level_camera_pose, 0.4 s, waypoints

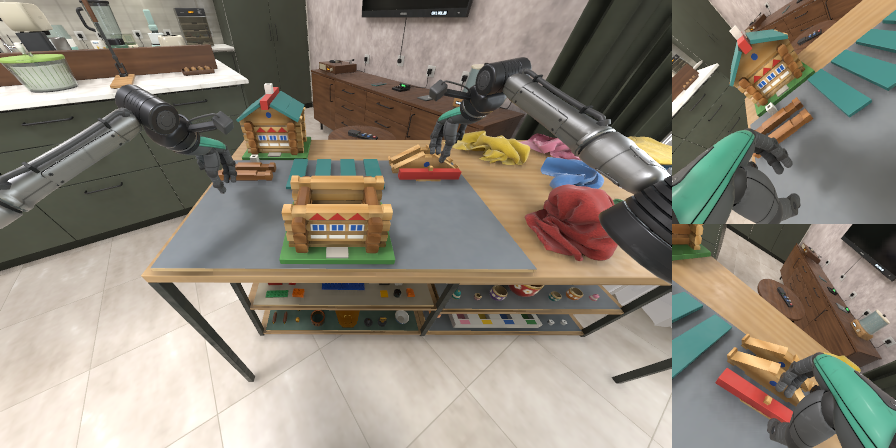R 281 272 579, -1 100 1, 0 -1 100, 33, tips 14 22 124, 24 71 126, 7 71 125, -10 40 66, -21 39 60. L -273 301 478, 1 100 -1, 0 -1 -100, 32, tips 14 -23 124, 24 -71 126, 6 -70 125, -10 -40 66, -21 -39 60. Base. Head 0 29. Camera 378, 0 68 74, 100 0 0
R570568395499600501500499600033t500500500i500500500m500500500r500500500l500500500 L432575370501600499500499400032t500500500i500500500m500500500r500500500l500500500 B500500500 E500500

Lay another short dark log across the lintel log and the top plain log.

R570569395499600501500499600033t500499500i500499500m500499500 L431576370501600499500499400033 B543500500 E499501
